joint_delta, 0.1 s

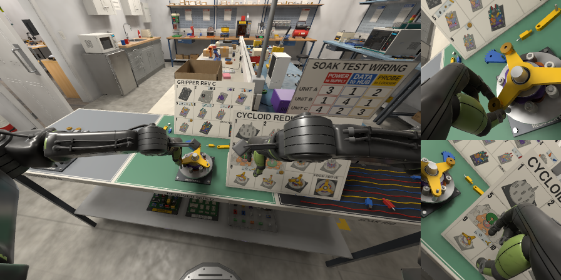R joints 95 49 -78 139 68 -93 81, 379 -130 1051, 0 0 -100, 99 11 0, 25, tips 15 19 124, 15 75 125, 7 44 74, -10 40 66, -21 39 59. L joints 95 44 -99 121 53 -76 82, 472 126 969, 1 0 -100, -100 3 -1, 8, tips 20 -30 124, 15 -63 125, 6 -44 64, -9 -41 57, -21 -40 52. Torso joints 420. Base. Head 0 41. Camera 107 0 1396, 75 0 -66, 0 -100 0

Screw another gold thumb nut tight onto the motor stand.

R500500500500500500500499t500501500i500501501m500500500r500500500l500500500 L499510501500504522468492t497463482i508538479m500500499r499499499l500500500 B500500500 E500500
